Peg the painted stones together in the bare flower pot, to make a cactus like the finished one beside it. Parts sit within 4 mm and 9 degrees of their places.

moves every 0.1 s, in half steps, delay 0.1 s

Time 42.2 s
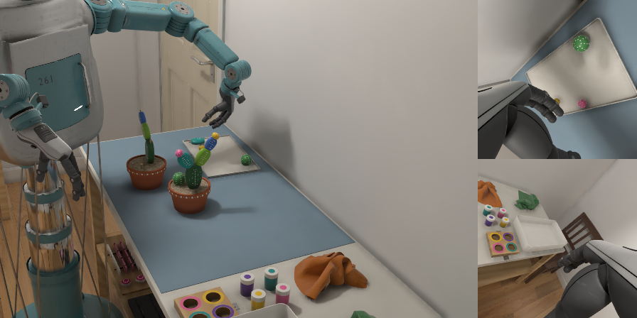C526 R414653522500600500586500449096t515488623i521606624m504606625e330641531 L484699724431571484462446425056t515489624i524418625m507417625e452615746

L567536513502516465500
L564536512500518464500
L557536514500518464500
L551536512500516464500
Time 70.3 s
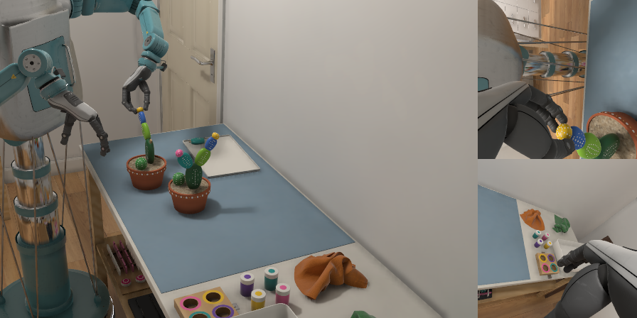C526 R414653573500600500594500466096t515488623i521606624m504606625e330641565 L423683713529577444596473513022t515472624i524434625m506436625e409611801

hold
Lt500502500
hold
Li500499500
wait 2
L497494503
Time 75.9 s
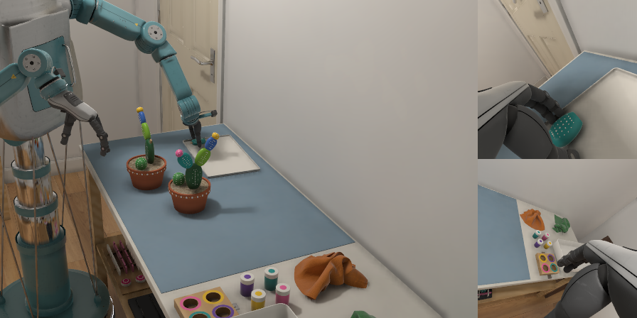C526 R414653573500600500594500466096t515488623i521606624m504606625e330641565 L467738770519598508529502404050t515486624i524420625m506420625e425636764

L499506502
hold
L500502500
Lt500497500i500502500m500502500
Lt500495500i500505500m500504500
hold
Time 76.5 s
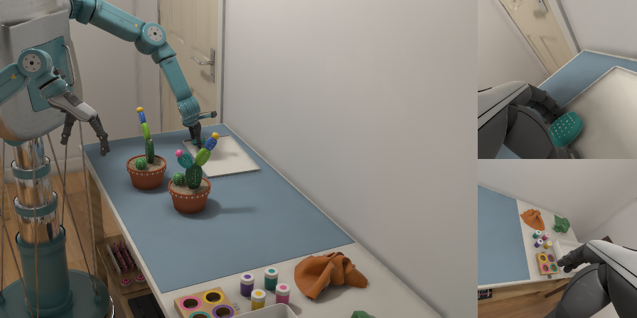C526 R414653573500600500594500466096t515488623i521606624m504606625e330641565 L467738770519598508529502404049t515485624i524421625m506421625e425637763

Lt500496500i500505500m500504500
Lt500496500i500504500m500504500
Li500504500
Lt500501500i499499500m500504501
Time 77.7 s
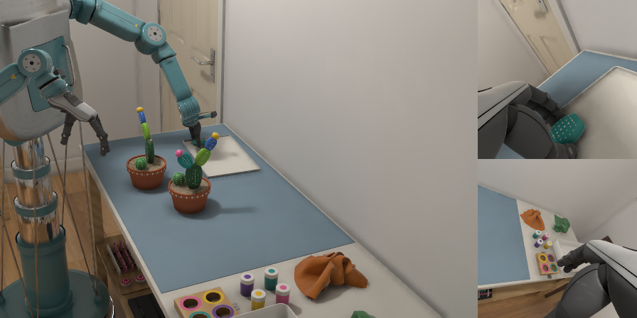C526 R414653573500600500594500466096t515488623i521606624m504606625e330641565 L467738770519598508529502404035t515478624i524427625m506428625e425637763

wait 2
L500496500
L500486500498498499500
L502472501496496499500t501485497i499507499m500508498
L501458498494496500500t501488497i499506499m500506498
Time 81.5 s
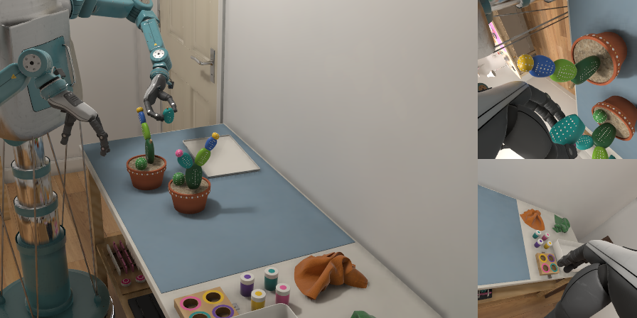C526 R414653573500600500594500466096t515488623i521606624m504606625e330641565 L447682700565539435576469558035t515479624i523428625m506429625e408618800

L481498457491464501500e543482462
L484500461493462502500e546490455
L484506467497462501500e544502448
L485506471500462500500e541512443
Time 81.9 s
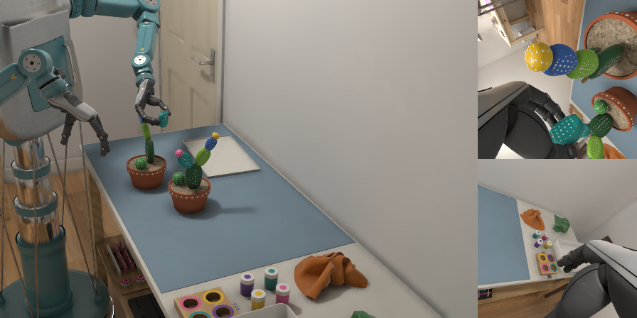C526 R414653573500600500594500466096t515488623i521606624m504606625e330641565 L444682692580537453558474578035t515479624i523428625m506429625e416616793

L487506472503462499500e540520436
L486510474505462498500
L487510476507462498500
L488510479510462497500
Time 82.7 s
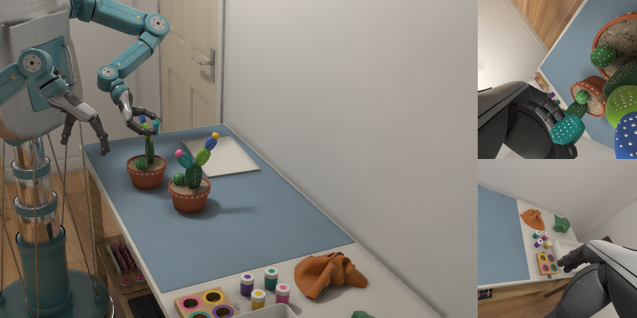C526 R414653573500600500594500466096t515488623i521606624m504606625e330641565 L439687684593536505509463593035t515479624i523428625m506429625e428629764

L493514491519466494500e496536420
L494514494519468494500e489536424
L493516495522468493500e486534431
L494516498522470493500
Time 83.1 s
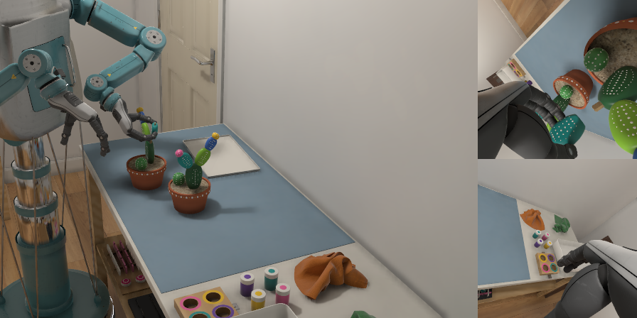C526 R414653573500600500594500466096t515488623i521606624m504606625e330641565 L438690684590529532486451586035t515479624i523428625m506429625e428637747

L496516501519474494500
L497514501517478495500
L497510501514484496500
L498506499510490497500
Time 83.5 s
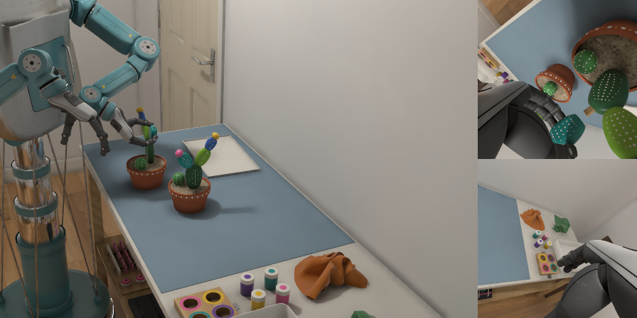C526 R414653573500600500594500466096t515488623i521606624m504606625e330641565 L436693684583520551469440574035t515479624i523428625m506429625e424643735

hold
hold
hold
L502502501499500502500
L502506501501498504500
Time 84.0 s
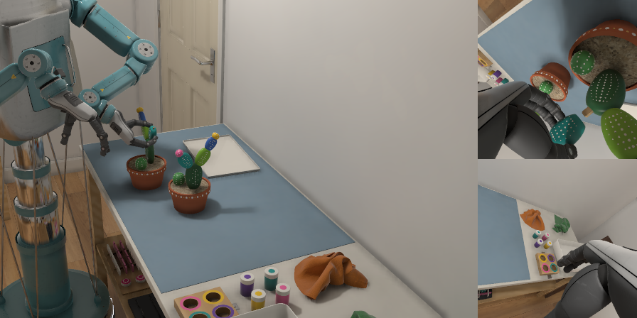C526 R414653573500600500594500466096t515488623i521606624m504606625e330641565 L436693684582518554466438571035t515479624i523428625m506429625e423645733

L500510500
L497510501501500503500
L497508503
L498508506
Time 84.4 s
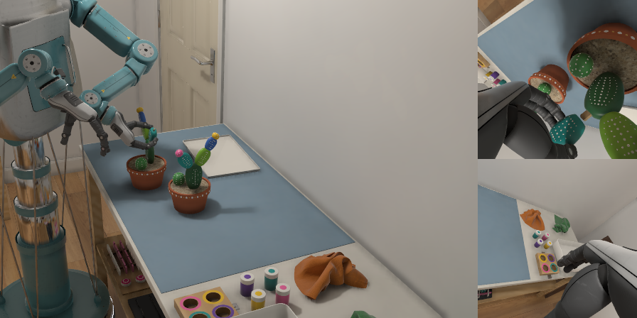C526 R414653573500600500594500466096t515488623i521606624m504606625e330641565 L436695685581519555467437571035t515479624i523428625m506429625e422645733

L498510506
L498510506
L498508506
L498508506
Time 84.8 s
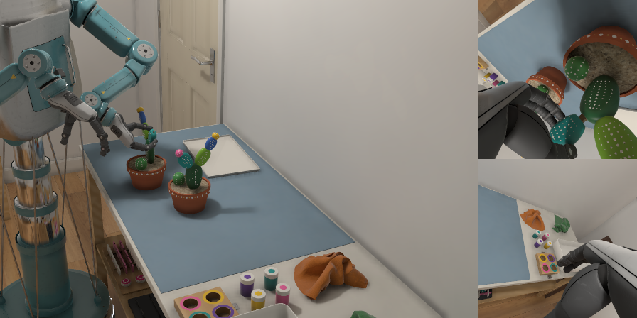C526 R414653573500600500594500466096t515488623i521606624m504606625e330641565 L436697686581519555467437571035t515479624i523428625m506429625e422646734

L497508503
hold
hold
L500500500
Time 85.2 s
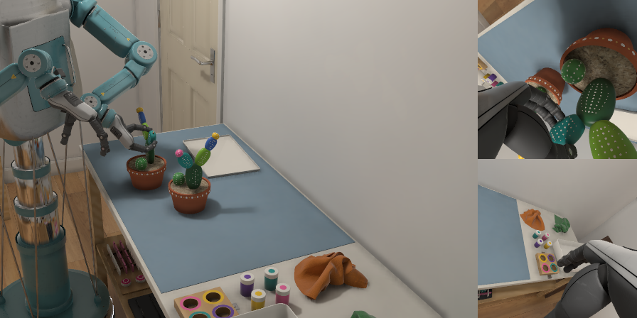C526 R414653573500600500594500466096t515488623i521606624m504606625e330641565 L435698686581520555467437571035t515479624i523428625m506429625e421647734

hold
Lt501489498i500505499m500506498
Lt500498500i500501500m500501500
Lt500501500i500499500m500499500
Lt500501500i500498500m500498500
Lt500501500i500498500m500498500
Lt500502500i500497500m500498500
Lt500506500i500494500m500494500
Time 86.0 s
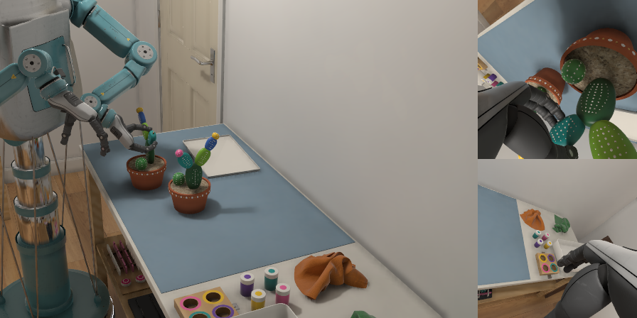C526 R414653573500600500594500466096t515488623i521606624m504606625e330641565 L435698686581520555467437571040t515481624i523426625m506426625e421647734

Li500495500
hold
hold
hold
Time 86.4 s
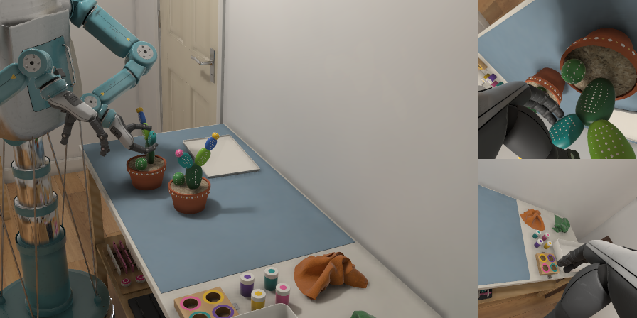C526 R414653573500600500594500466096t515488623i521606624m504606625e330641565 L435698686581520555467437571051t515486624i523420625m506420625e421647734

hold
L501496496
L503490492
L503480484
L504472476
L507466475496500505500
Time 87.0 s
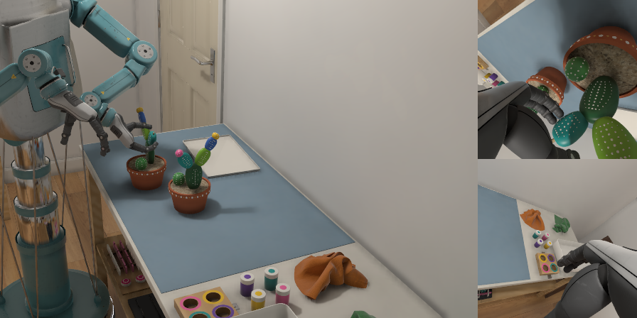C526 R414653573500600500594500466096t515488623i521606624m504606625e330641565 L436696685581519555467437571051t515486624i523420625m506420625e422646733

L508466477495498509500
L510470484488498515500
L513478494484498520500t501495500i500502500m500503500e517478523
L519484507482498526500t501494500i500505500m500505500
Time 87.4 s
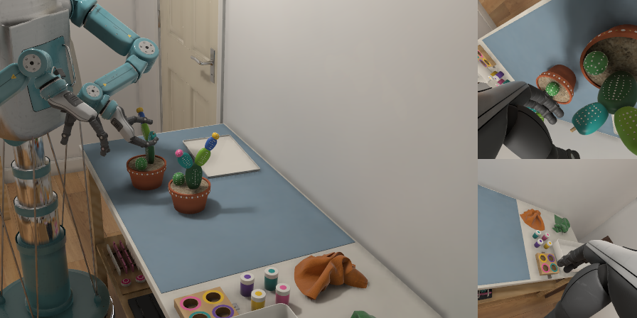C526 R414653573500600500594500466096t515488623i521606624m504606625e330641565 L437690680579527555471439573051t515486624i523420625m506420625e424643732

L523490514479496529500
L527494525479494529500i500501500m500501500
L536496532479494529500t500492499i500503500m500503499
L542498538479494531500t500499500i500501500m500501500
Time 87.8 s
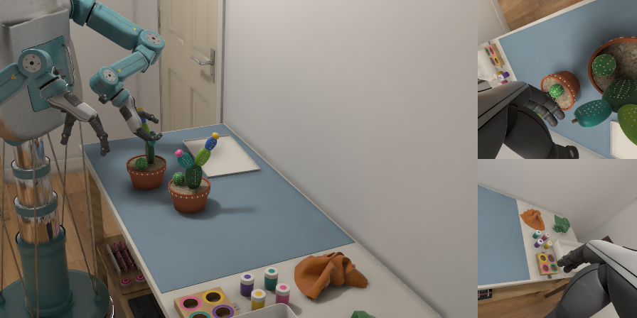C526 R414653573500600500594500466096t515488623i521606624m504606625e330641566 L441688683570550551480445581041t515481624i523424625m506425625e427639744

L544502543477494530500t500502500
L548508549477492528500
L552512557479492529500
L554516564479490529500
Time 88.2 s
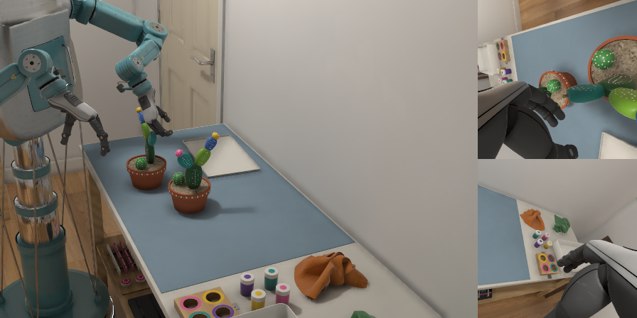C526 R414653573500600500594500466096t515488623i521606624m504606625e330641566 L450689691555571544487455589040t515480624i523426625m506426625e427634762

L553520567477488528500
L553526572478488526500
L552532576478488526500
L547540576476486526500
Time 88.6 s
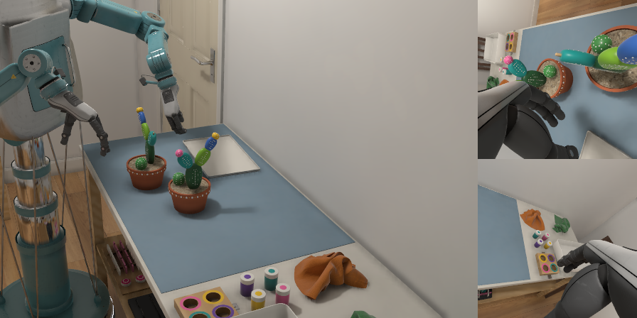C526 R414653573500600500594500466096t515488623i521606624m504606625e330641566 L460694705536587535487467594040t515481624i523425625m506426625e422630778

L545546577477484524500
L539556575477482522500
L534564571476480521500
L528572565476478519500
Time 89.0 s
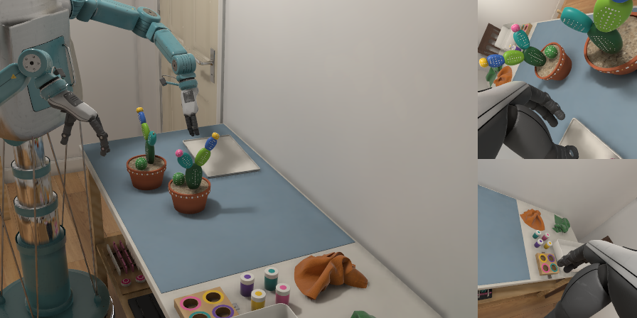C526 R414653573500600500594500466096t515488623i521606624m504606625e330641566 L469704721516596522481481596040t515481624i523425625m506426625e417629787

L522578557478478515500
L515576541479478512500
L510568531482480509500
L507552517486486504500e494532481
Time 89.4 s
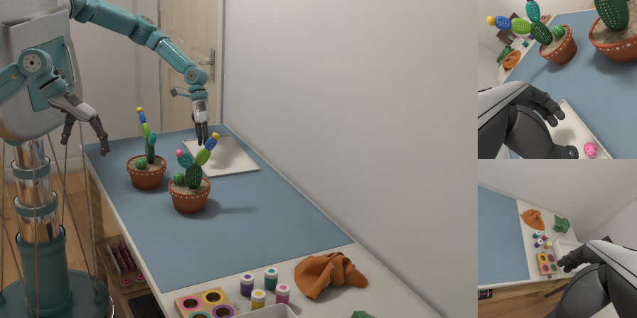C526 R414653573500600500594500466096t515488623i521606624m504606625e330641565 L473720733502600507467494594040t515481624i523425625m506426625e413636785

L504536508491492501500
L501518503
hold
hold
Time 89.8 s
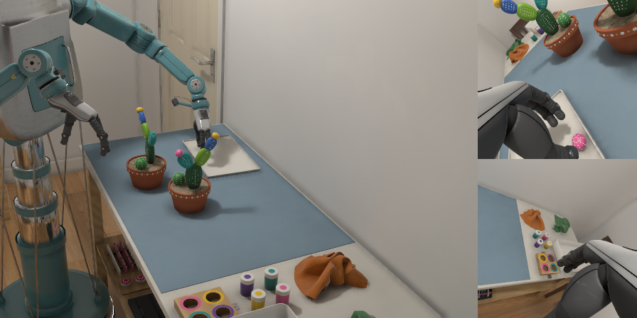C526 R414653573500600500594500466096t515488623i521606624m504606625e330641565 L474728735500600500460500592040t515481624i523425625m506426625e412642782

L500506500
L500514500
L499526497
L498534499
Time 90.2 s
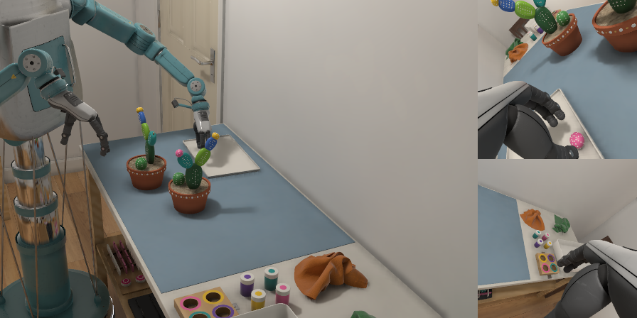C526 R414653573500600500594500466096t515488623i521606624m504606625e330641565 L474730735500600500460500592040t515481624i523425625m506426625e412643781

L500536500
L502530501t500497500i500502500m500503500
L500522500t500495500i500504500m500505500
L500514500i500504500
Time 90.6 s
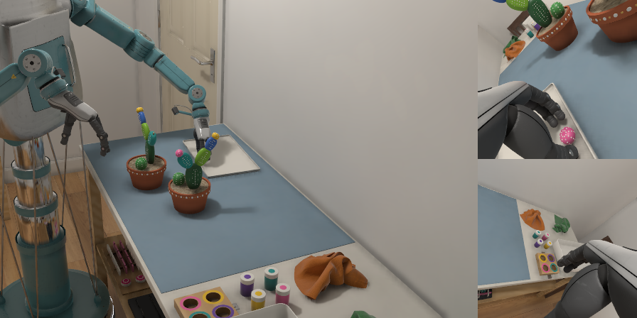C526 R414653573500600500594500466096t515488623i521606624m504606625e330641565 L474737735500600500460500592038t515480624i523427625m506427625e412647776

L500508500t499500500i500499500m500501500
Lt500496500i500501500m500502500
Lt500499500i500502500m500501500
Lt500498500i500502500m500502500
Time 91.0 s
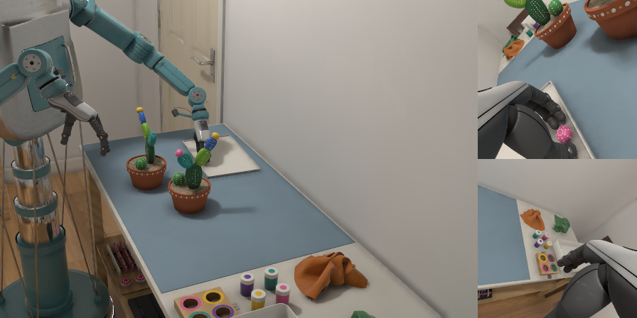C526 R414653573500600500594500466096t515488623i521606624m504606625e330641565 L474738735500600500460500592031t515476624i523429625m506431625e412649774

Lt500494499i500503500m500504499
Lt500496500i500504500m500505500
Lt500496500i500504500m500504500
Lt500497500i500504500m500504500
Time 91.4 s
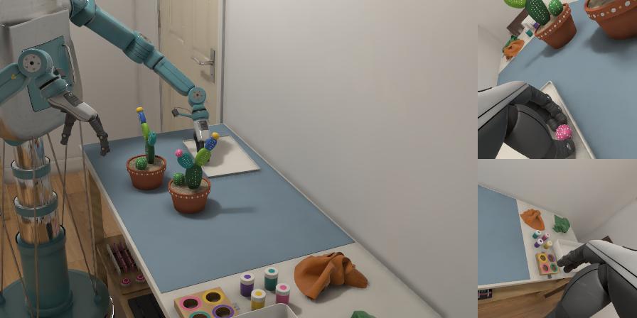C526 R414653573500600500594500466096t515488623i521606624m504606625e330641566 L474738735500600500460500592023t515472624i523433625m506435625e412649774

Lt500497500i500504500m500505500
Lt500501500i500504500m500499500
Li500505500m500499500
Lt500498500i500500499m500502500
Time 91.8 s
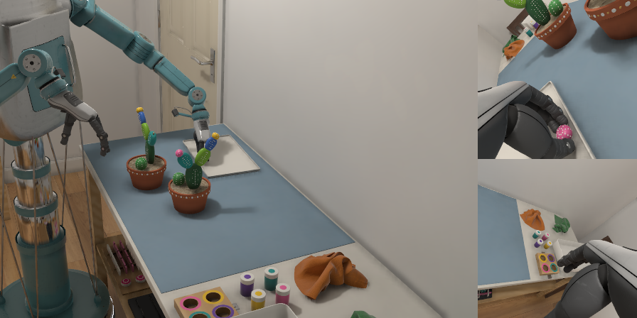C526 R414653573500600500594500466096t515488623i521606624m504606625e330641566 L474738735500600500460500592020t515472624i524437625m506437625e412648774

Lt500492498i500501499m500505499
Lt501491498
Lt500493499
Lt500493498i499503499
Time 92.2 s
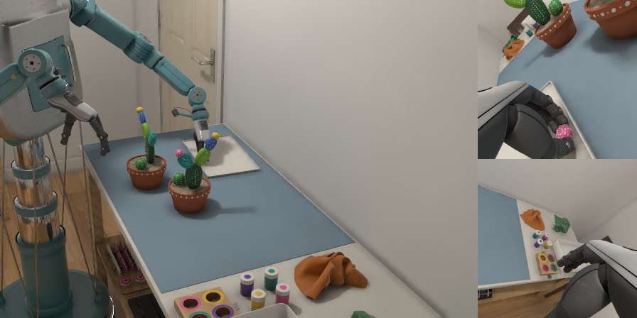C526 R414653573500600500594500466096t515488623i521606624m504606625e330641566 L474738735500600500460500592018t516470624i524437625m506438626e412648774

Lt500492498m500504498
hold
Lm500505498
L500494500
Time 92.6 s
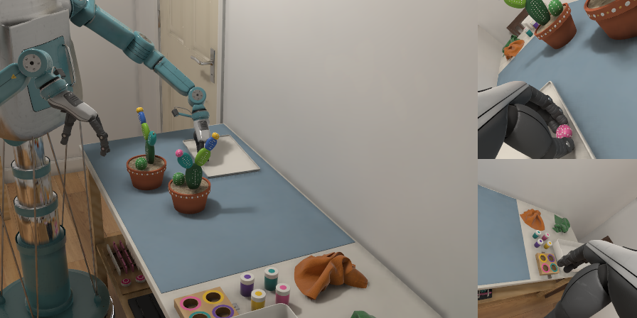C526 R414653573500600500594500466096t515488623i521606624m504606625e330641566 L474738735500600500460500592017t516470624i523437625m507438625e412648774

L500484500t500491498i500504499
L501468498501500503500
L501454498504500506500
L500434494509500512500t501490497m499506498
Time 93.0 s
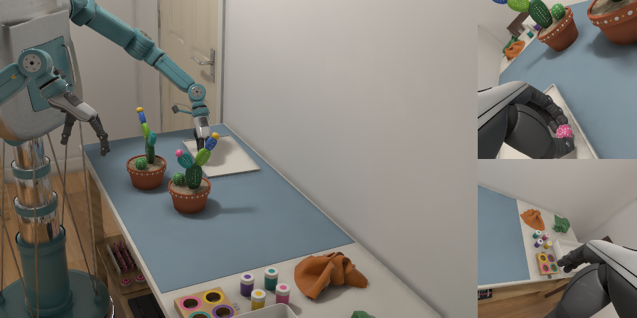C526 R414653573500600500594500466096t515488623i521606624m504606625e330641565 L474734735499600501460499592017t516470624i524437625m507438625e412646777

L498418489514502515500
L494408481517500517500t501489497i499504499e529434519
L490402475519498517500i499505499e530434513
L484402467521494514500
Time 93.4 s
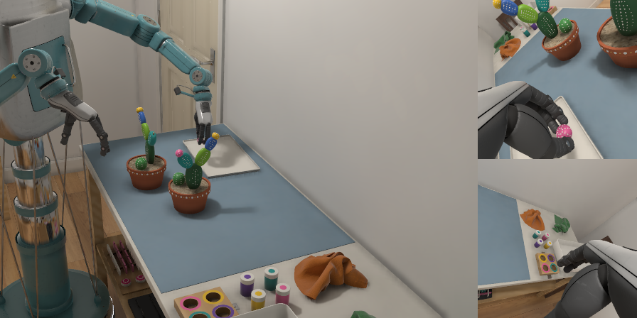C526 R414653573500600500594500466096t515488623i521606624m504606625e330641566 L473716732489599511461485591017t516469624i524437625m506438625e416635782

L480404459522492510500m500506497
L475408451523490508500
L472414441521486505500
L466426433521484501500
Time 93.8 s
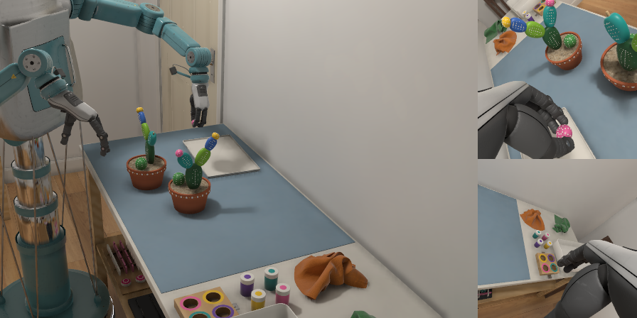C526 R414653573500600500594500466096t515488623i521606624m504606625e330641565 L468696724481595526458469585016t516469624i524437625m506438625e421624783

L461436425520482498500
L455448418520480497500
L452458413520480497500e535484432
L449472410519478494500
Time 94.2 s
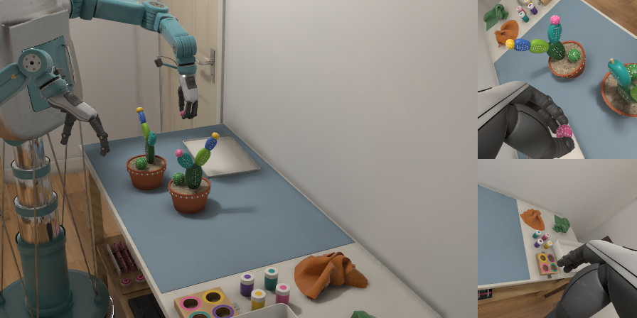C526 R414653573500600500594500466096t515488623i521606624m504606625e330641565 L459683708478590537446458573016t516469624i524437625m506438625e427620775

L448486407517478493500
L445504410515476493500
L446514419516474491500
L451524434514476490500
